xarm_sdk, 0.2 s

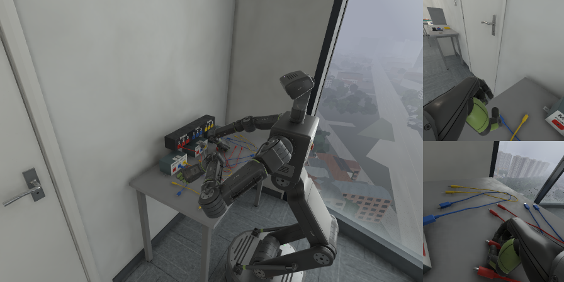R 552 -361 745, 22 -35 -91, -84 -54 0, 0, tips 18 35 105, 19 56 107, 6 44 67, -10 40 60, -21 40 54. L 477 265 899, 61 -22 -76, -35 -94 0, 11, tips 18 -28 107, 18 -66 108, 7 -43 74, -10 -40 66, -21 -39 60. Base. Camera -105 1019 1609, 43 -77 -46, -86 -51 5
right.set_servo_cartesian([552.2, -361.2, 745.2, -179.9, -24.2, -57.6])
right.set_gripper_position(0)
right.move_thumb(18.1, 35.0, 105.4)
right.move_index(18.7, 56.2, 106.8)
right.move_middle(6.4, 43.7, 66.7)
right.move_ring(-9.6, 40.0, 59.5)
right.move_little(-21.2, 39.8, 54.1)
left.set_servo_cartesian([477.1, 265.5, 899.2, -179.8, -40.3, -20.4])
left.set_gripper_position(100)
left.move_thumb(17.6, -28.2, 106.6)
left.move_index(17.5, -65.7, 107.7)
left.move_middle(6.7, -43.3, 73.7)
left.move_ring(-9.6, -40.0, 65.7)
left.move_little(-21.3, -38.8, 59.6)
base.move(0.0, 0.0, 0.0)

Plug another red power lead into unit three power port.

right.set_servo_cartesian([551.8, -361.3, 749.0, -179.9, -24.0, -57.6])
right.move_thumb(18.3, 42.9, 102.2)
right.move_index(19.9, 50.0, 104.3)
right.move_middle(6.5, 43.7, 63.7)
right.move_ring(-9.6, 41.0, 57.5)
right.move_little(-21.2, 40.8, 52.1)
left.set_servo_cartesian([477.6, 265.2, 899.0, -179.7, -40.3, -20.4])
left.set_gripper_position(101)
left.move_thumb(17.6, -28.0, 106.6)
left.move_index(17.5, -65.2, 107.2)
left.move_middle(6.6, -43.3, 73.8)
left.move_ring(-9.6, -40.2, 65.4)
left.move_little(-20.6, -38.8, 58.9)
base.move(0.1, -0.1, 0.0)
